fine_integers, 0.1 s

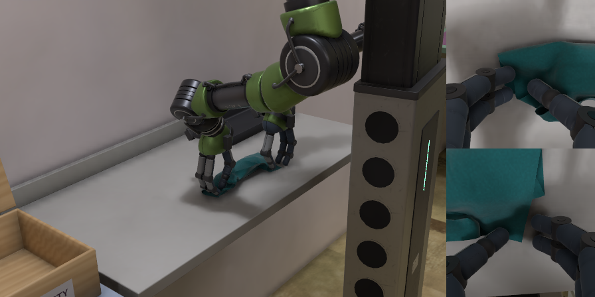R 199 -76 17, 1 0 -100, -15 -99 0, 22, tips 0 -20 146, 12 19 147, -12 19 147. L 256 116 21, 0 1 -100, -15 -99 -1, 13, tips 0 16 145, 12 -14 147, -12 -14 147. Base. Camera -427 1131 642, 50 -77 -40, -84 -53 -3
19946,-7590,1733,-31324,2384,-98,2202,0,-2037,14555,1152,1868,14653,-1152,1884,14667,25567,11649,2115,-31274,2354,-50,1284,0,1572,14520,1152,-1398,14675,-1151,-1444,14686,0,0,0

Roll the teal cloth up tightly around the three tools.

19930,-7589,1723,-31328,2384,-102,2207,0,-2085,14556,1151,1879,14702,-1151,1878,14661,23615,11976,1798,-31278,2348,-39,1310,0,1589,14519,1152,-1438,14688,-1151,-1490,14702,-3,3,0
